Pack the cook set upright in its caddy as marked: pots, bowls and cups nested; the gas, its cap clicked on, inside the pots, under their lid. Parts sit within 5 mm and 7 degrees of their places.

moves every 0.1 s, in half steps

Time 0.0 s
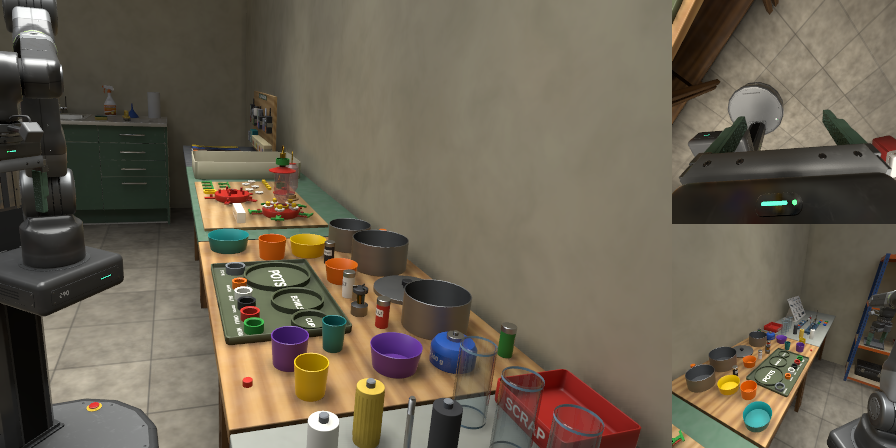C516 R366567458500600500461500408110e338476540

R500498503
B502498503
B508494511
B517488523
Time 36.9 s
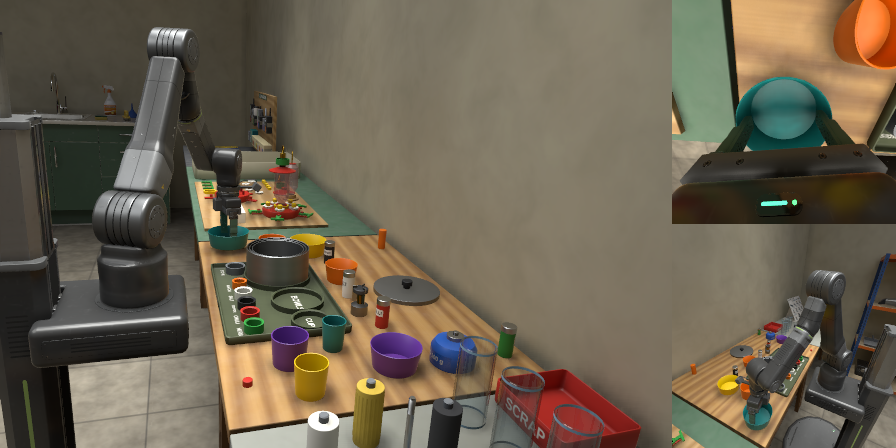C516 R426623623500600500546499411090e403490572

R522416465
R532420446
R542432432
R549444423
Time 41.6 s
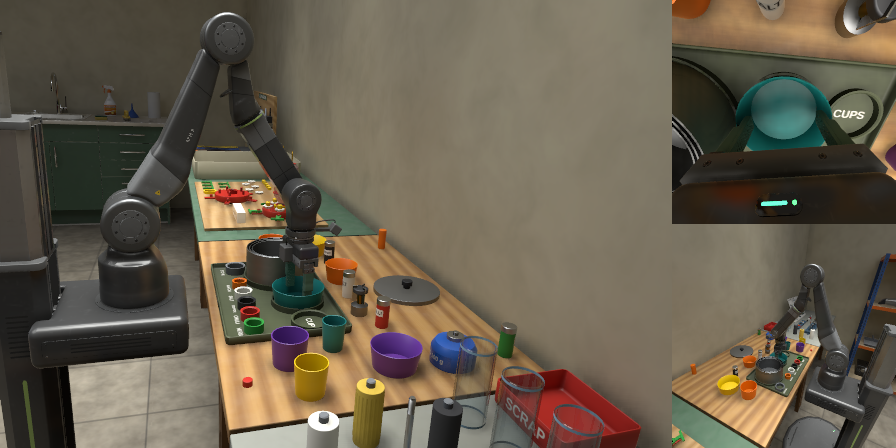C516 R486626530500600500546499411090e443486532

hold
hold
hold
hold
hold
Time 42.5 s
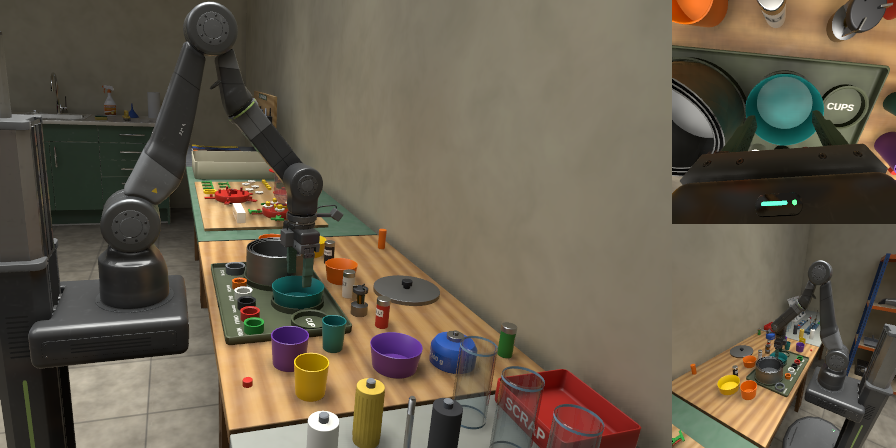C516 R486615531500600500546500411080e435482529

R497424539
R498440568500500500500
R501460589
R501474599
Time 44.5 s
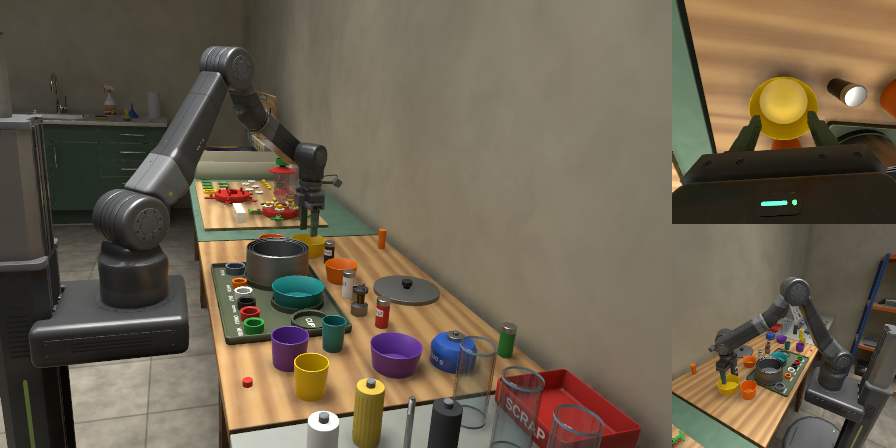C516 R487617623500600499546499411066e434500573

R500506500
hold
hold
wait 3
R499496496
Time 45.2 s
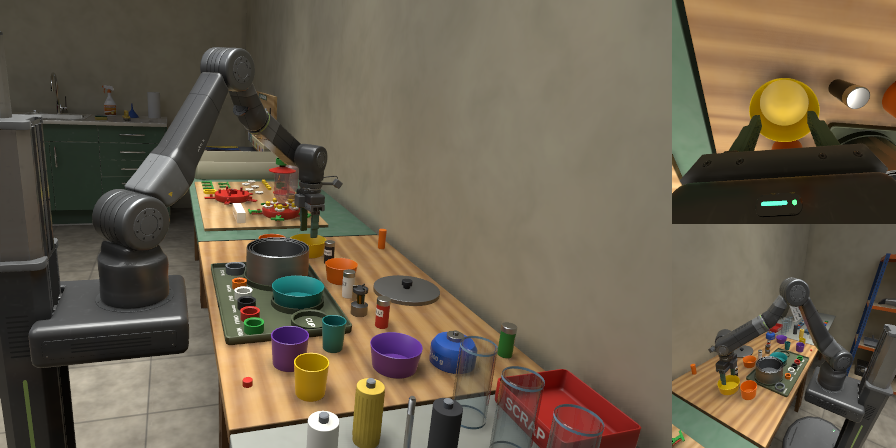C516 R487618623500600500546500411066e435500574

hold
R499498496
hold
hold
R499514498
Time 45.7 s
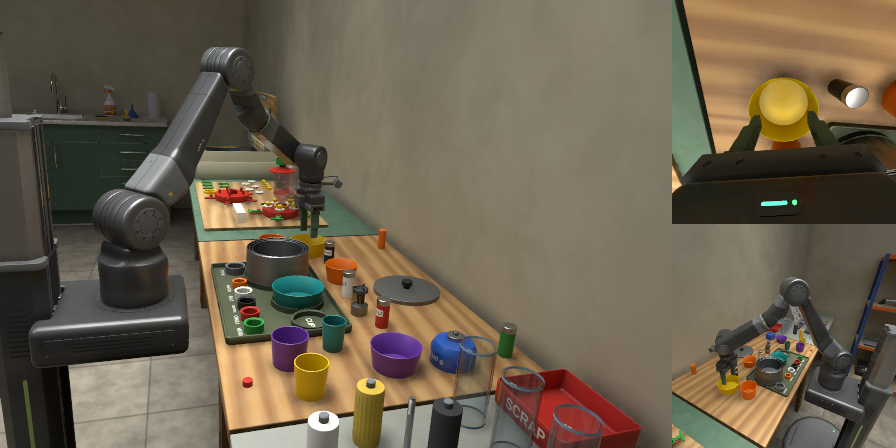C516 R487618622500600500546500411066e435500573

R499532498
R499538498
R499532498
R499522496
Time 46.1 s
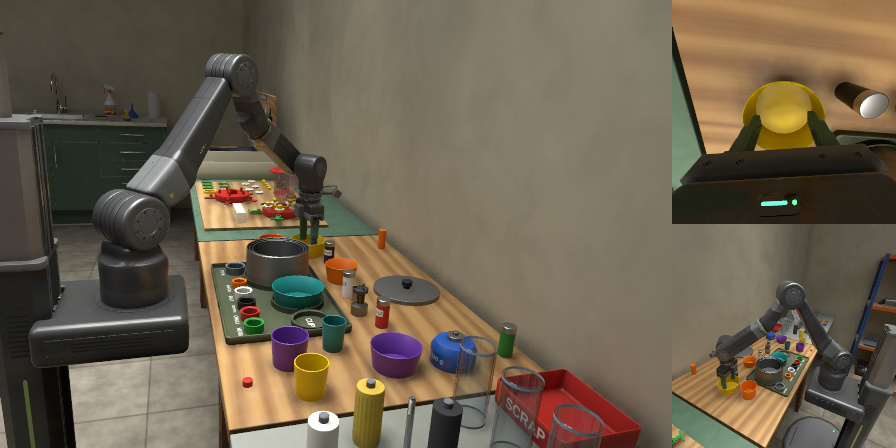C516 R487626623500600500546500411066e437504577

R500512497500500500514
R499504498
R499500498
hold
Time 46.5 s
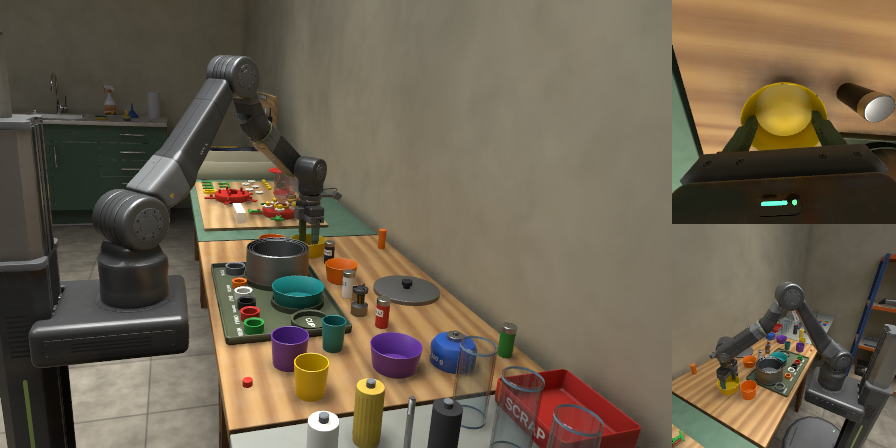C516 R487627623500600499546500411078e437505577

hold
hold
R499476498
R499448496
R498420486
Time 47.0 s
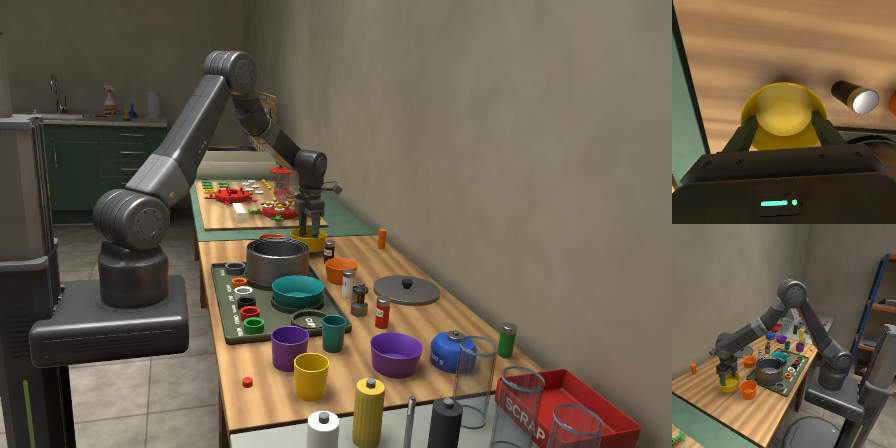C516 R487620622500600499546500411078e436502575

R498406470
R498408446
R498422425
R498438409
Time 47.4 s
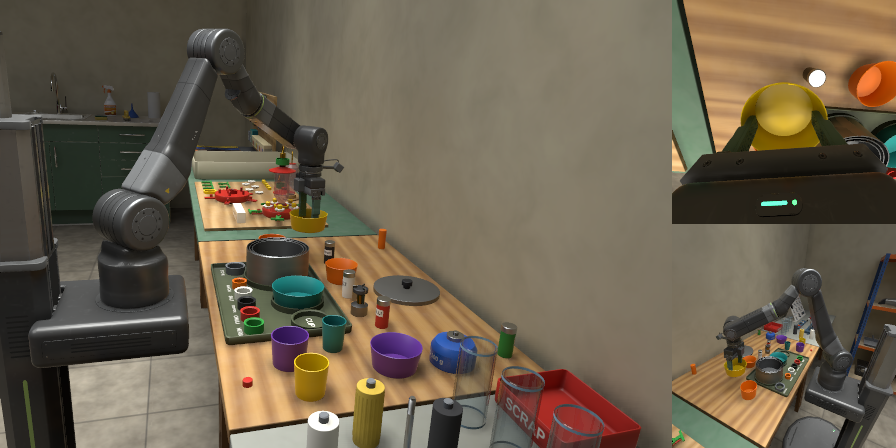C516 R487602609500600500546500411078e430491562

R499450401
R498460396500500500500
R498468393
R498476391
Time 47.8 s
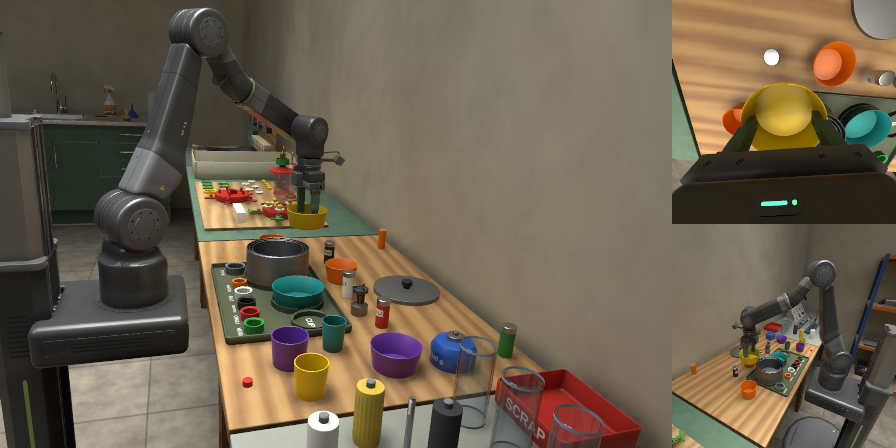C516 R486594587500600500546500411078e425482546

R498484391
R499490389
R498494388
R498502388
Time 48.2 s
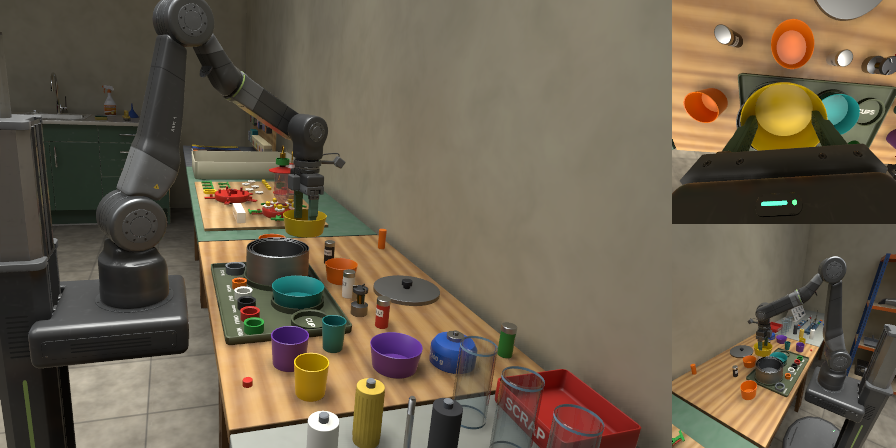C516 R486592563500600500546500411078e420478534

R498508391
R499518392
R498528393
R499542401
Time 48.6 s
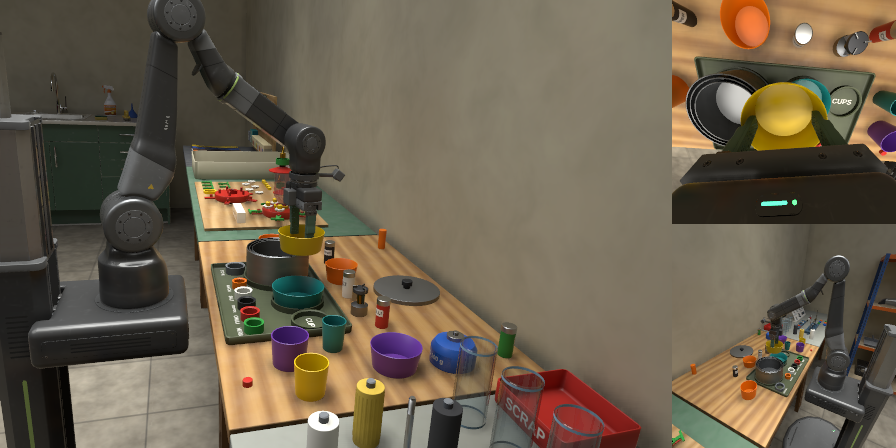C516 R486596543500600500546500411078e418476526

R499556413
R500560445
R501556473
R501538492
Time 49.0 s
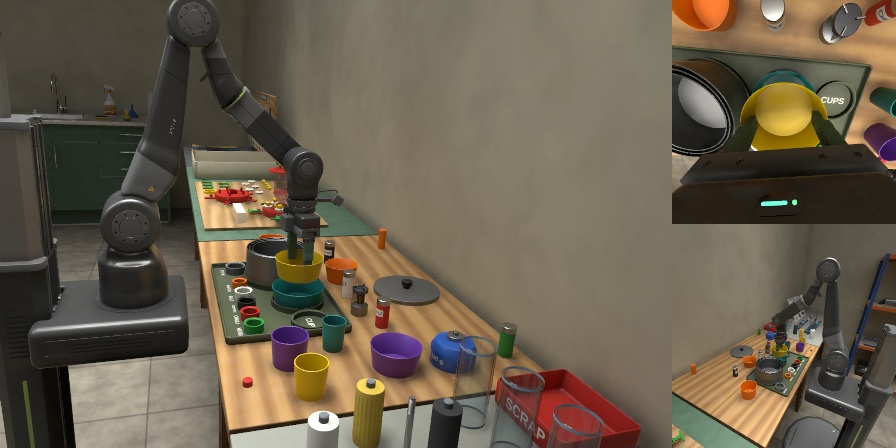C516 R486609530500600500546500411078e427478526

R497520497
R499506498
R500502500
hold
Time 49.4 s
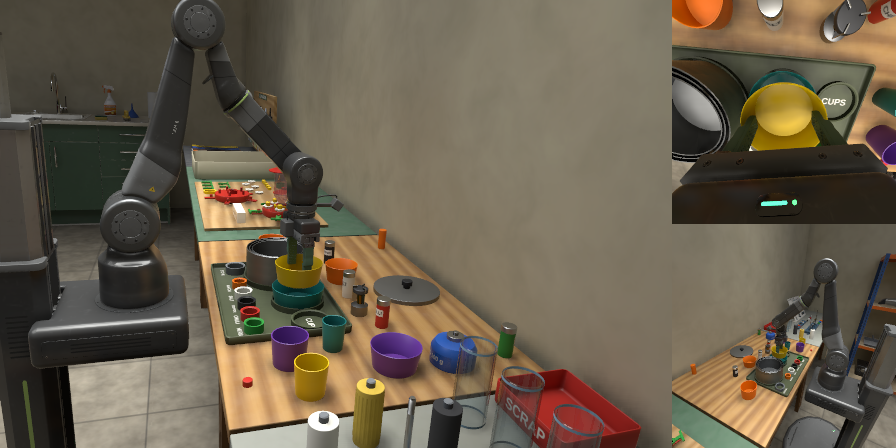C516 R486611530500600500546500411078e429479526

hold
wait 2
R498500501
R497500503
hold
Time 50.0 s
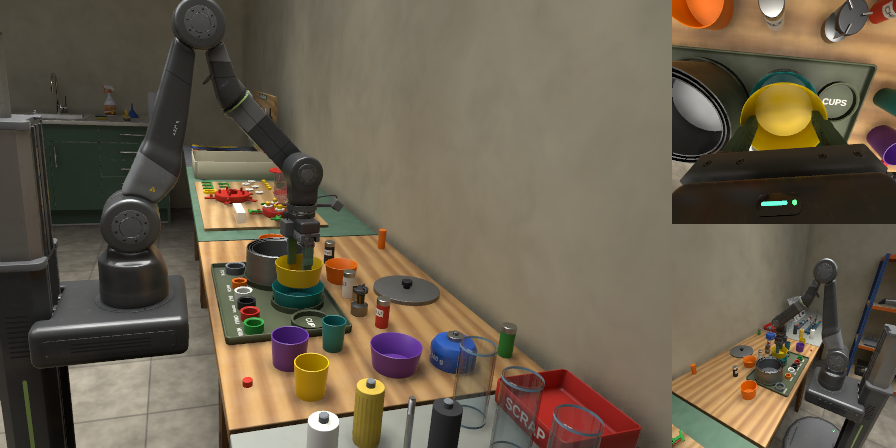C516 R486611530500600500546500411078e429479527

hold
hold
R499512498
R499528498
R500542500
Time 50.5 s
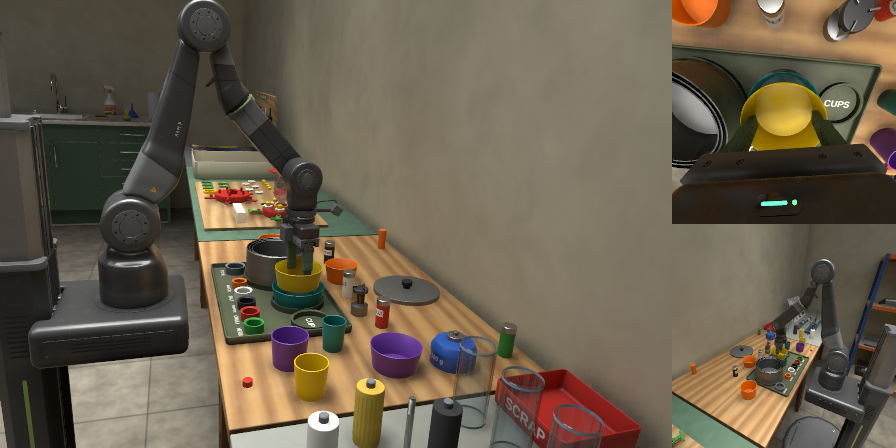C516 R486615530500600500546500411078e432480527

R500546500
R497542500
R497532500
R499520498
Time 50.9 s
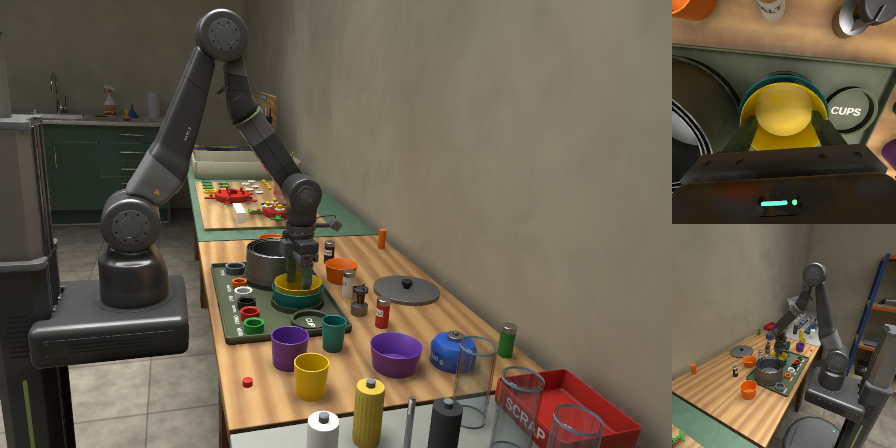C516 R486624530500600500546500411078e440484531

R499510498
hold
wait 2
R500500500500500500490
hold
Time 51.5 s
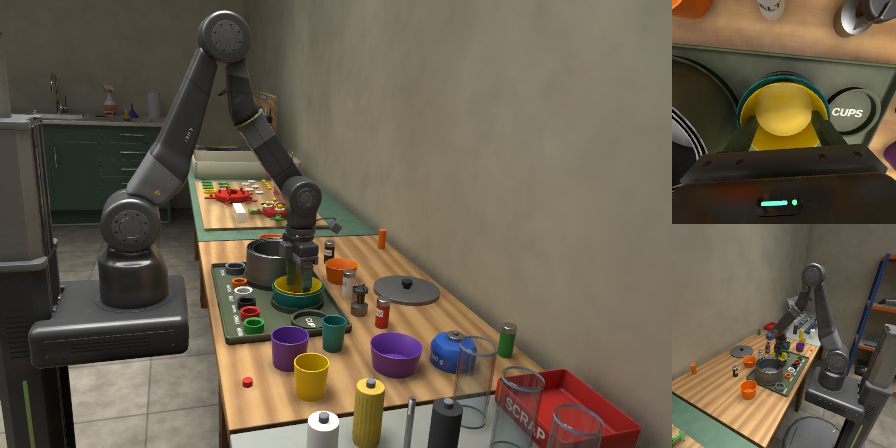C516 R486625530500600500546500411078e442485531

hold
hold
hold
R497498500
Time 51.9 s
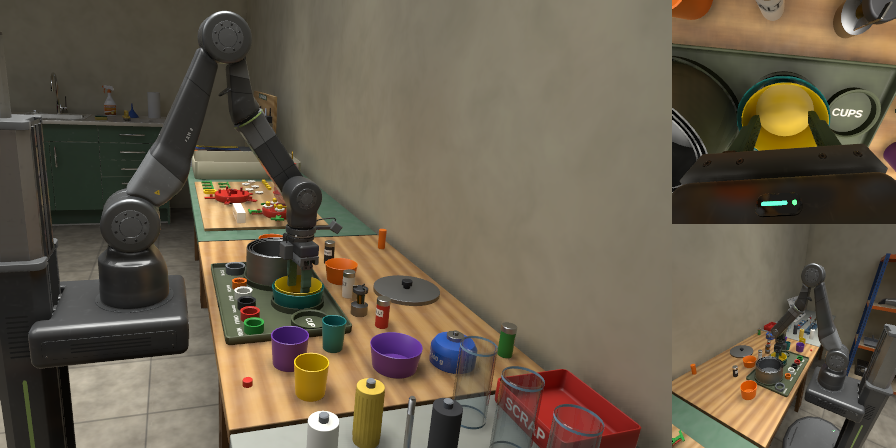C516 R486625530500600500546500411068e442485531

hold
hold
hold
R500476500
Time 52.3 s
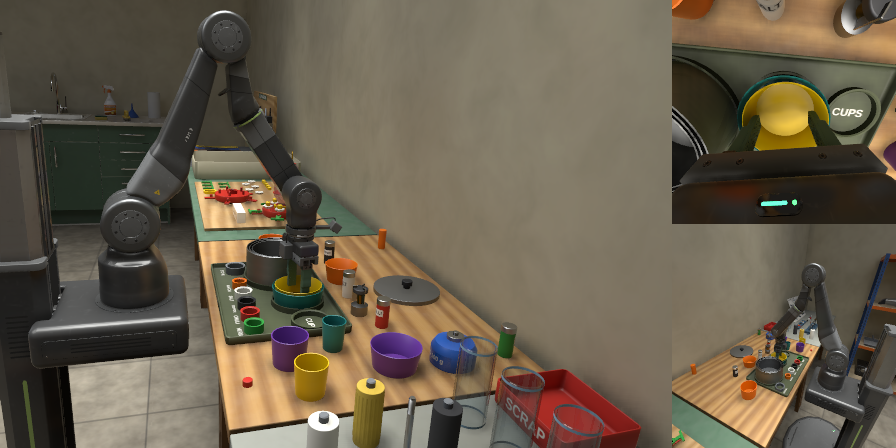C516 R486625530500600500546500411068e441485531

R500454497
R507444486500502500500
R519446473500506500540
R540454452500512500540
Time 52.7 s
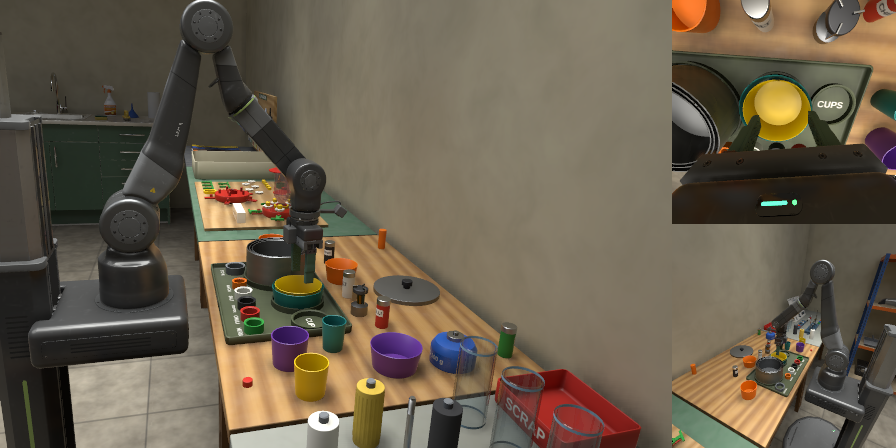C516 R488614527500600500544500410068e433481526

R558466429500518500540
R568480417500520500540
R569488414500520500521
R569494414500520500500
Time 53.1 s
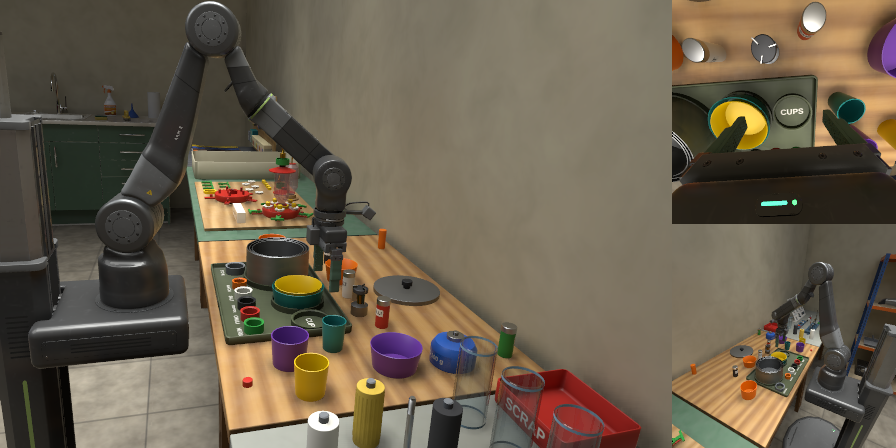C516 R502609510500600500531501405110e439483519

R569496414499522498500
R570500416499520498500
R568504417499520498500
R567508415500520500500
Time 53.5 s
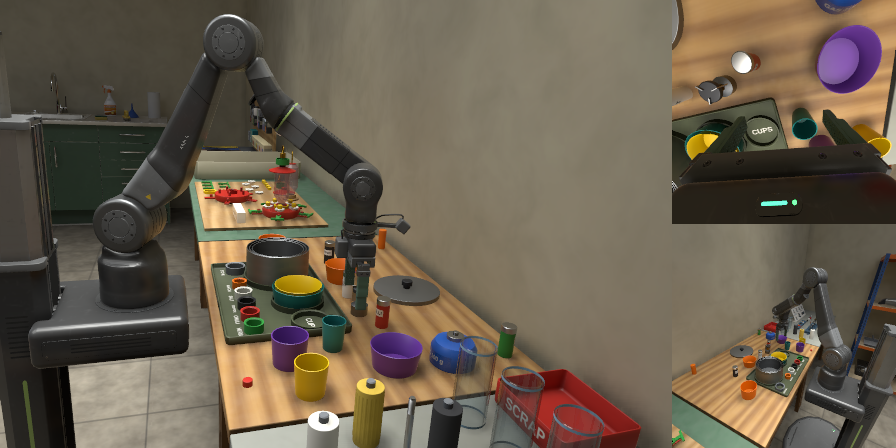C516 R519609489500600501514501401110e451488511

R567510415500520500500
R568516417499520498500
R564522421497520500500
R551524437497516500500
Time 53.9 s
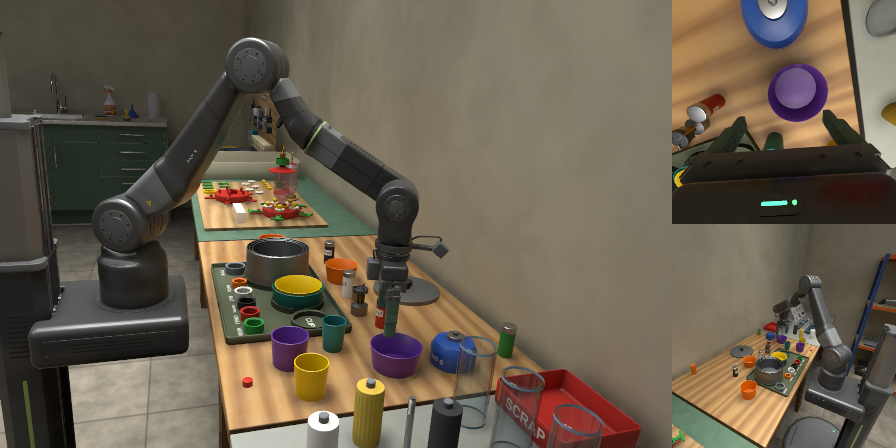C516 R532613473499600500501500400110e464498502

R534524457499510498500
R517518477500506497500
R506512492
hold
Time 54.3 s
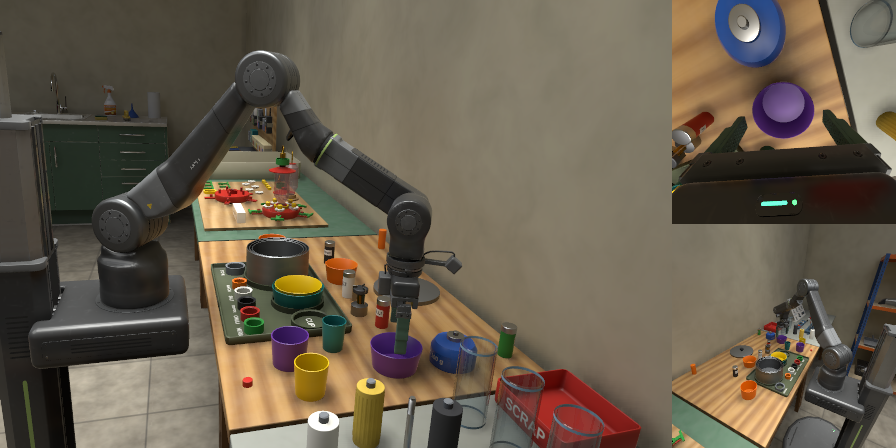C516 R537617467500600500495500400110e469504498

R498500501
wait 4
R497498503
hold
hold
R496498501
hold
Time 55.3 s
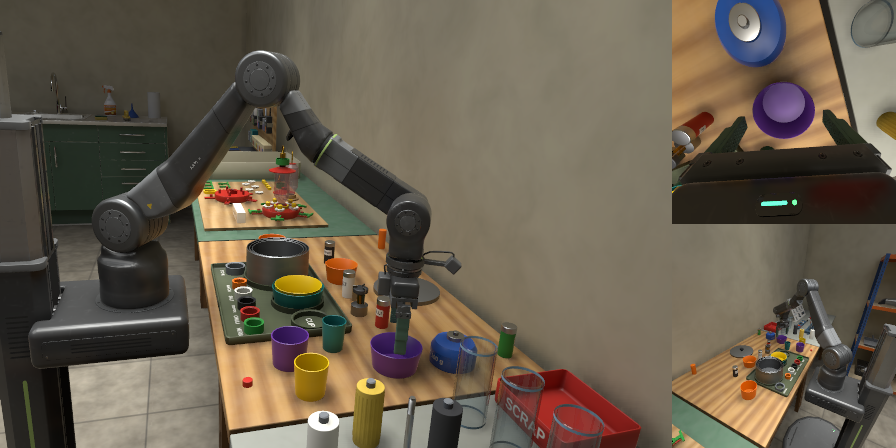C516 R537617467500600500495500400110e469504498

R497500503
R498514501
R498526501
R497526500
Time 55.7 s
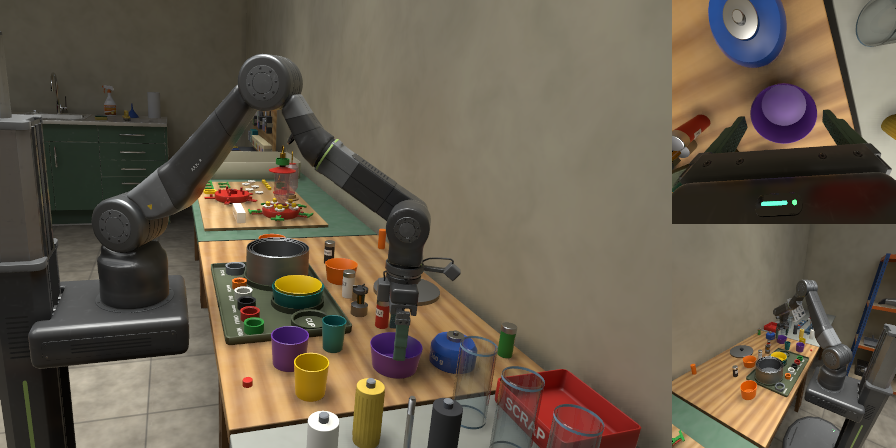C516 R537621467500600500495500400110e470505498

R496516501
R497506503
R498500501
hold
R497498500500500500485
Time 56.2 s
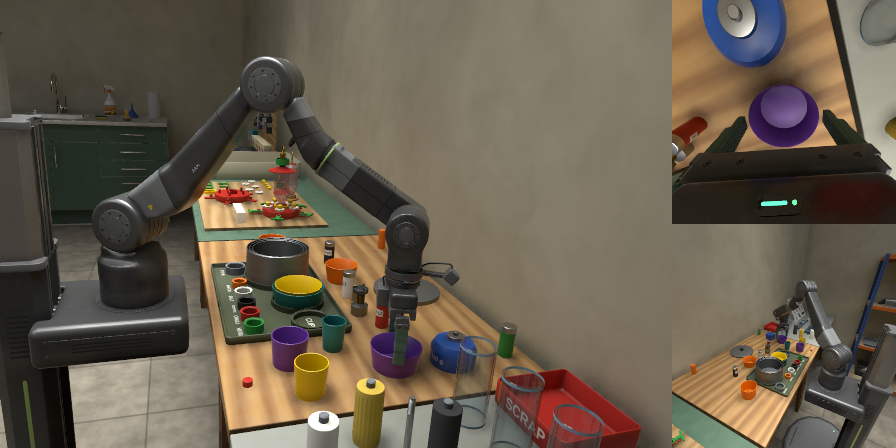C516 R537623467500600500495500400110e471506498

hold
hold
hold
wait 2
R497474503
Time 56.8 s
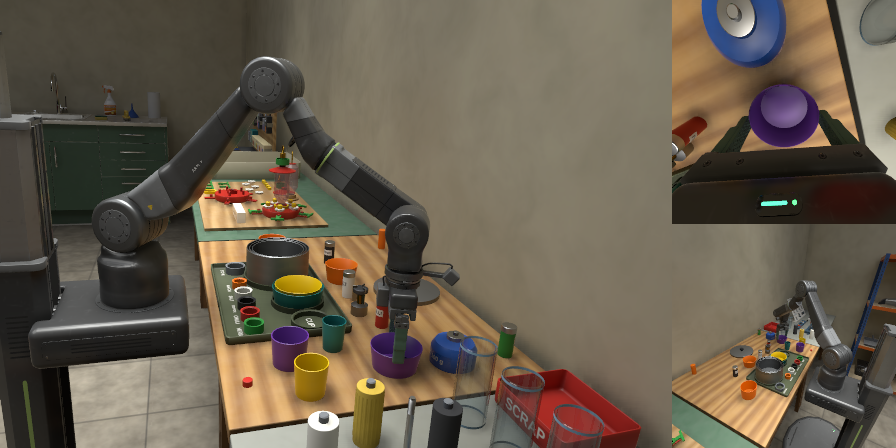C516 R537623467500600500495500400098e471506497

R494448505
R484424519
R470414536
R455420555
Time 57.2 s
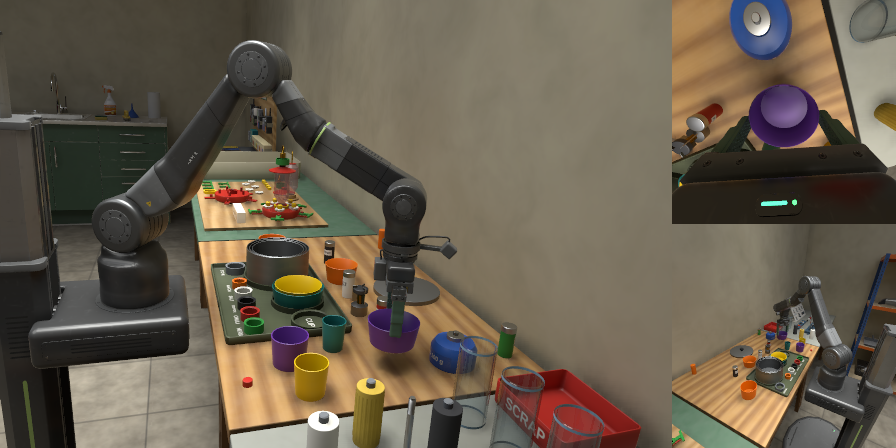C516 R534609471500600500495500400098e463498501

R443436568
R434454576
R430468581
R427478584
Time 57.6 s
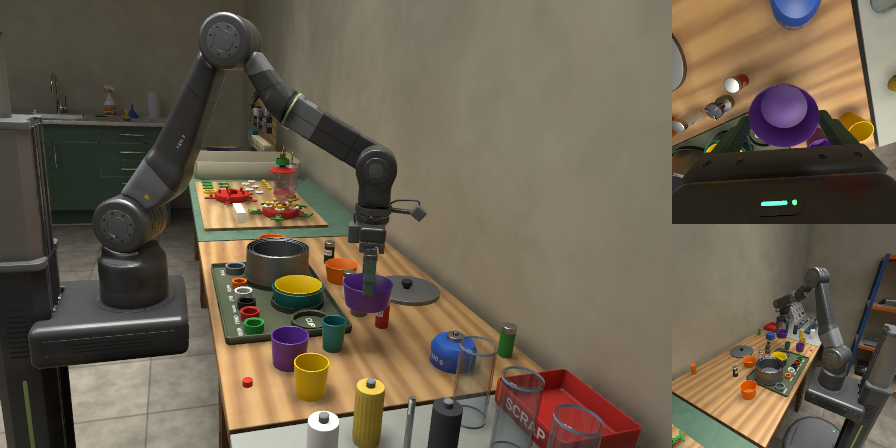C516 R521598487501600500495500400098e448487509

R429486586
R429492586
R426498585
R426504585
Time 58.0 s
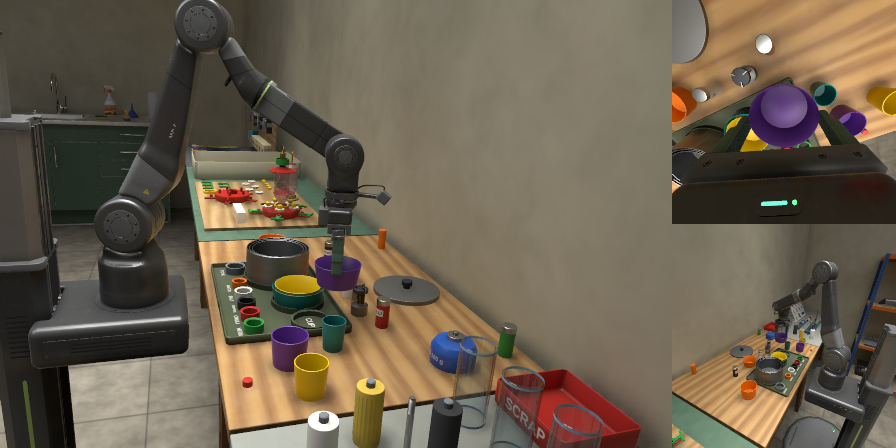C516 R506597505500600500495500400098e434480517

R427510584
R429518583
R433524579
R447528564
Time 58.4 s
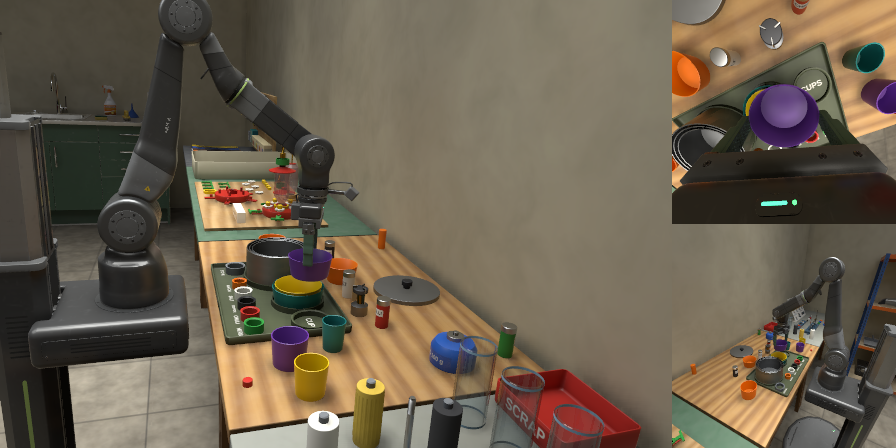C516 R491601523500600500495500400098e424477522

R463526546
R480522523
R491514508
R497506503
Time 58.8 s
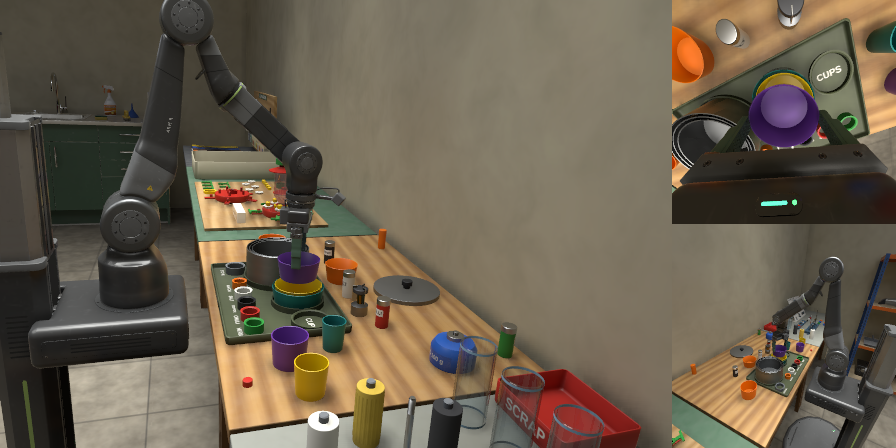C516 R485605530500600500495500400098e424477524

hold
hold
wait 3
R500500497
hold
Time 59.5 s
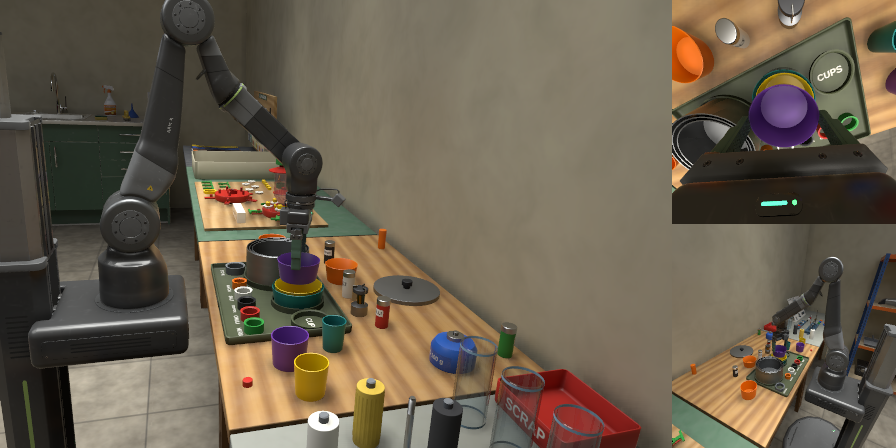C516 R485606530500600500495500400098e424478525

hold
hold
R500514500
R500530500
R500542500
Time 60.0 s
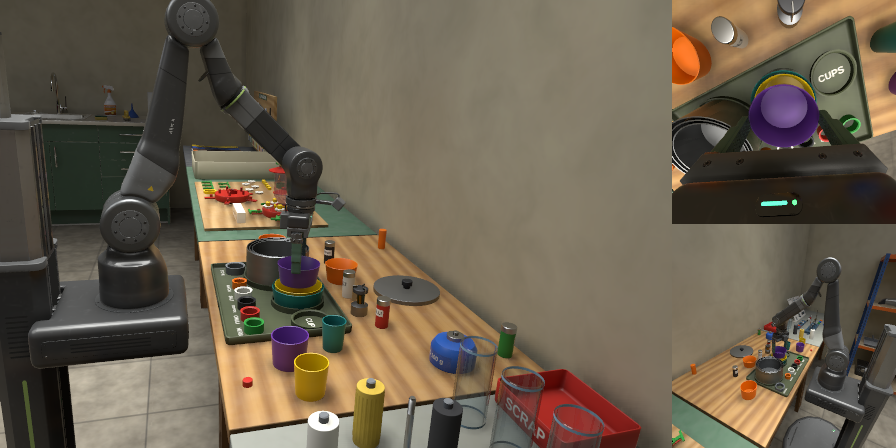C516 R486609530500600500495500400098e427479526

R499546498
R499542498
R499532498
R497520500
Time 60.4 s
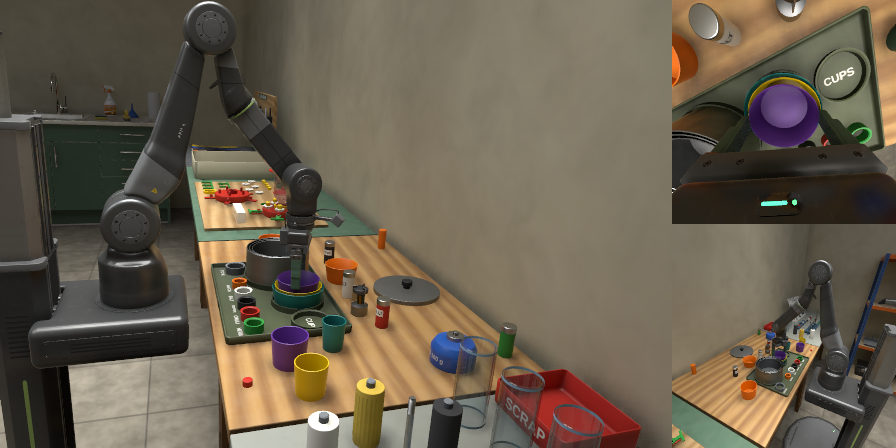C516 R486618530500600500495500400098e435482528

R497512500500500500511
hold
hold
R500498500
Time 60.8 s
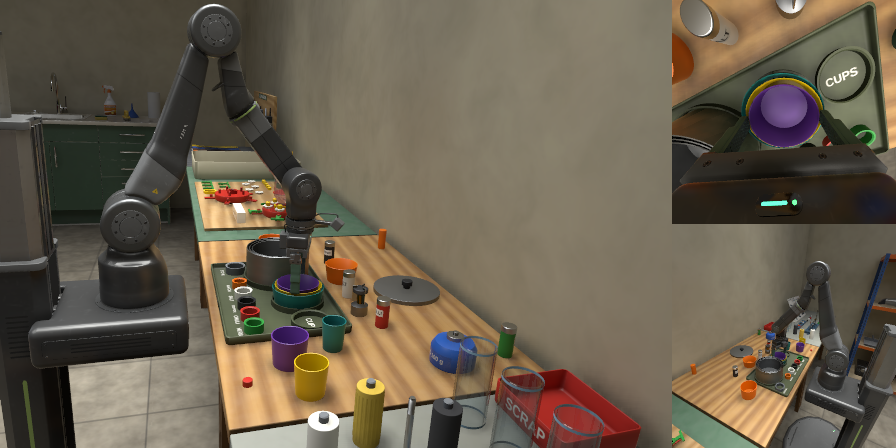C516 R486620530500600500495500400109e437482529

hold
hold
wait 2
R500480500
R501458504
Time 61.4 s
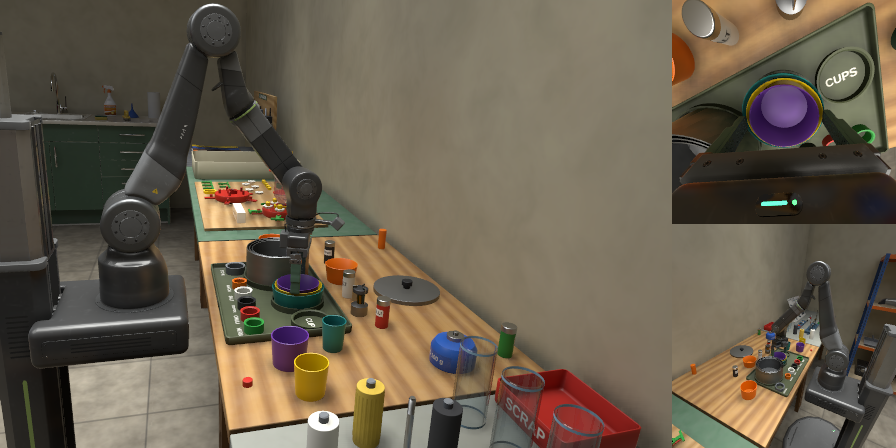C516 R486618530500600500495500400109e435482528

R507440518500498500500
R519436534500494500493
R536450556500490500500
R546470574498486501500
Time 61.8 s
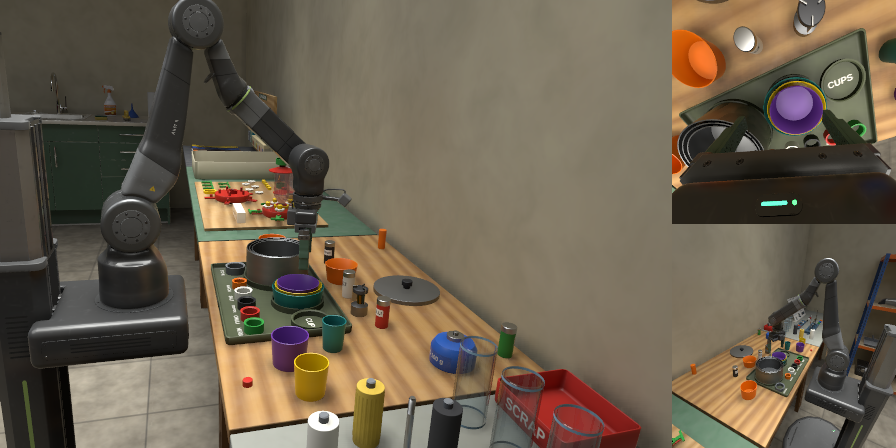C516 R490606537500600500499500400109e428479528

R549492582498484501500
R551506583502486499500
R549518582502486499500
R548524580502486499500
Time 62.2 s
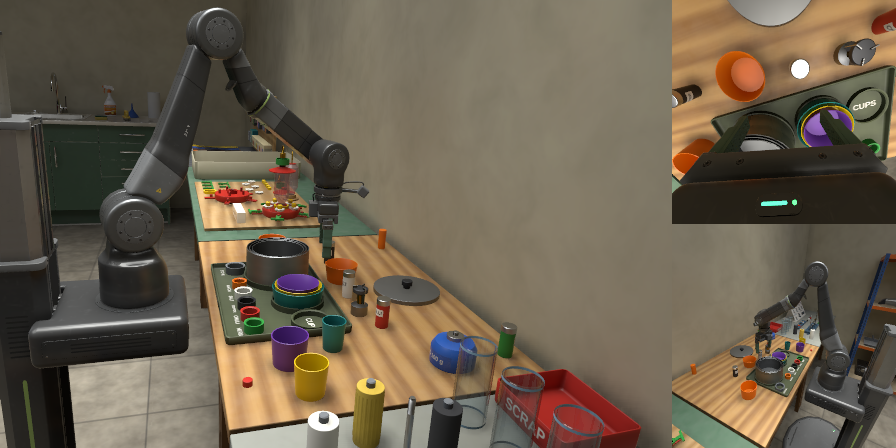C516 R501607555500600499511499401102e437484537

R546532577502486499500
R542536570502488499500
R532534552500490500500
R520528533500494500500
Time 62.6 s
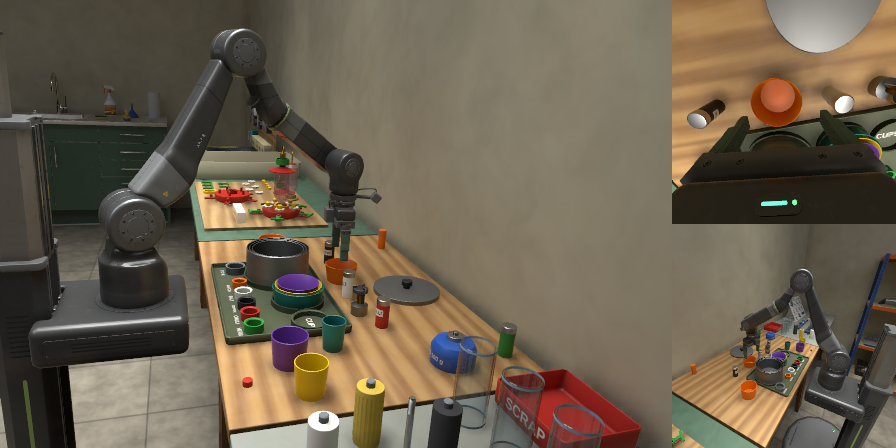C516 R511614570500600499520499402102e447492548

R507520515
R502512506502498499500
hold
R499500498
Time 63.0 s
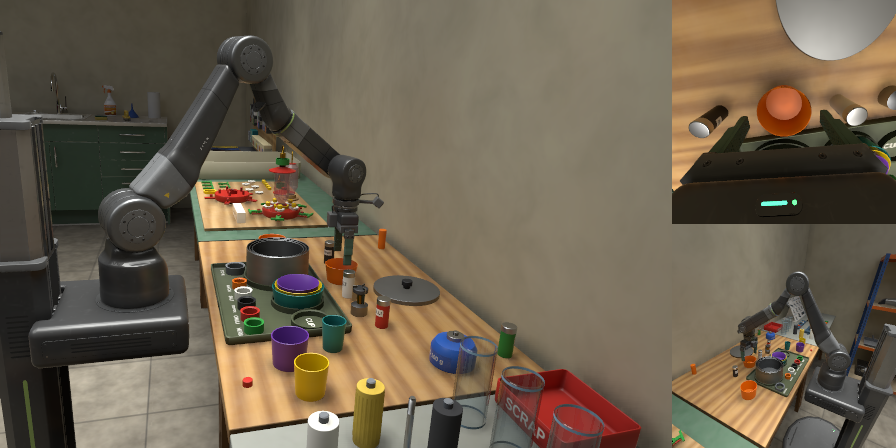C516 R512617572500600500521500402102e449495550

hold
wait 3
R499514498
R499528498
R499526498
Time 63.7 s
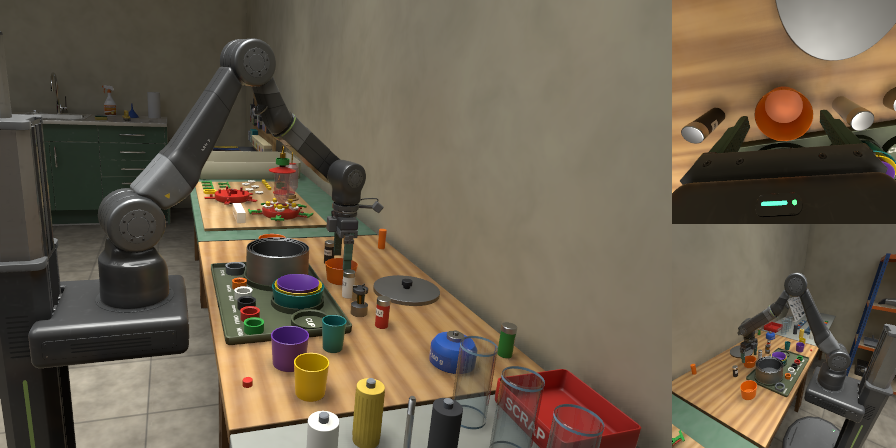C516 R512621572500600500521500402102e451496551

R499516498
R499506498
hold
hold
R499498498500500500481
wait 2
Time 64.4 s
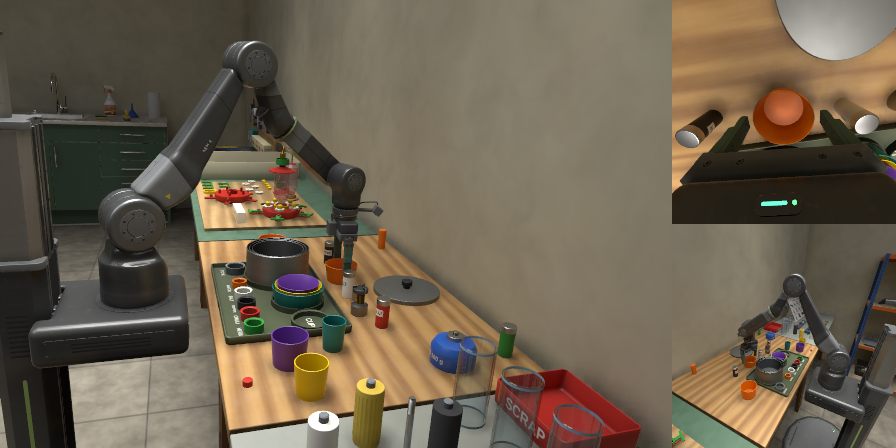C516 R512623572500600500521500402102e452497551

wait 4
R497500500500500500496
hold
hold
hold
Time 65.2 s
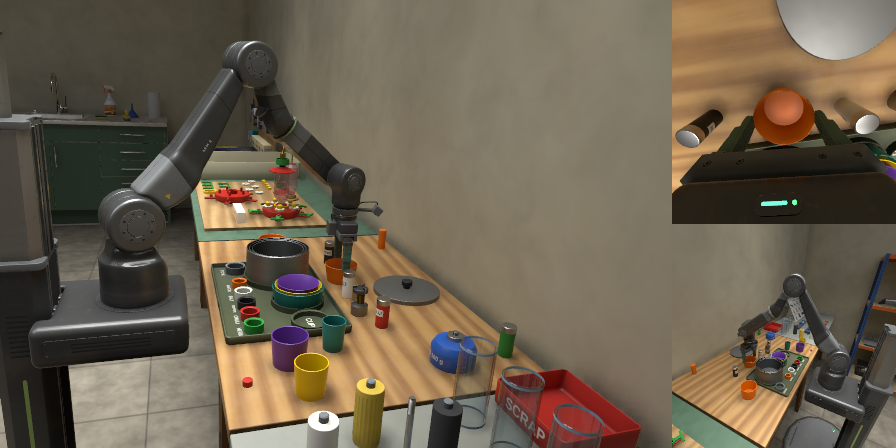C516 R512623572500600500521500402087e452497552

R499476498
R497450497
R492422488
R485406476
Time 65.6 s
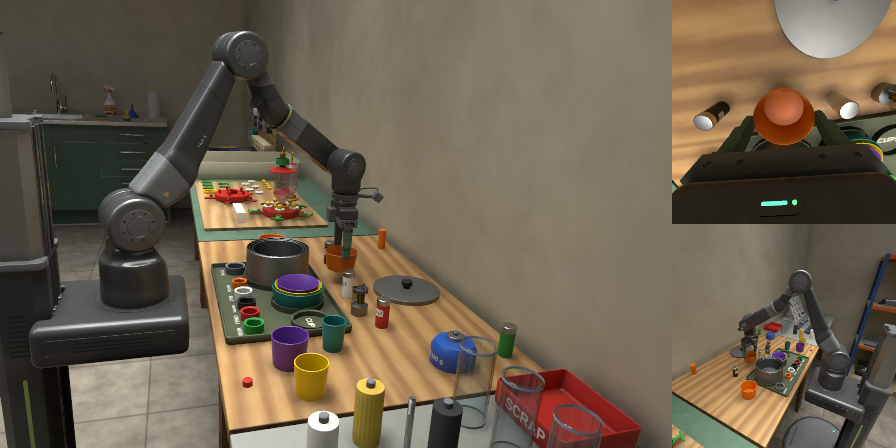C516 R511611571500600500521500402087e447492548

R473408457
R462420438
R452442423
R447460414
